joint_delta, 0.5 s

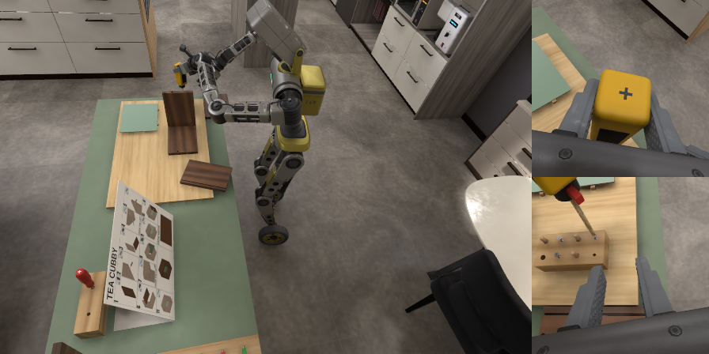R joints 59 80 -76 128 41 -41 -131, 464 -266 991, 71 23 -67, 31 -95 0, 31. L joints 77 -5 -72 76 -143 61 42, 552 -202 1108, 63 -52 -57, -64 -77 0, 42. Torso joints 465. Base. Camera 286 1226 2019, -11 -63 -77, -99 5 11

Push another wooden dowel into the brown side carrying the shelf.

R500500500499501500499500 L497500498499499499500490
